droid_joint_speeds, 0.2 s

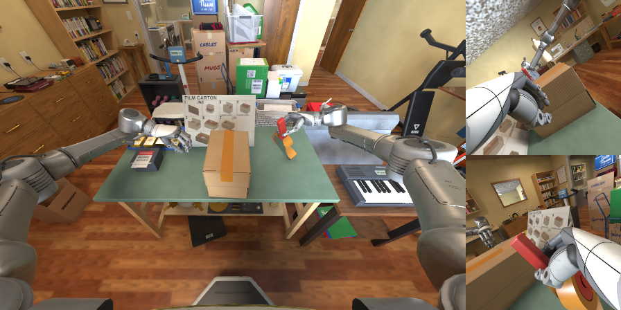R joints 62 51 -80 45 -10 65 137, 732 -230 1012, -38 73 -57, 85 52 9, 16, tips 15 31 134, 26 63 136, 7 62 135, -12 61 130. L joints 51 57 -61 68 -35 68 84, 636 216 984, -2 -43 -90, 4 90 -43, 15, tips 16 -34 135, 24 -66 136, 7 -66 136, -12 -67 131. Torso joints 767. Base. Head 0 46. Camera 138 1 1467, 69 0 -72, 0 -100 0

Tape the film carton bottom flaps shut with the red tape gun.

[0.17, -0.03, -0.22, -0.04, -0.41, 0.22, -0.45, 0.99, 0.000, -0.006, 0.003, 0.000, 0.000, 0.000, 0.000, 0.000, 0.000, 0.000, 0.000, 0.000, -0.33, -0.31, 0.13, -0.24, 0.28, 0.05, -0.43, 0.94, 0.004, -0.019, -0.008, -0.004, 0.015, -0.005, 0.000, 0.014, -0.005, 0.000, 0.009, 0.000, 0.000, 0.000, 0.000, 0.00, 0.00, 0.00]
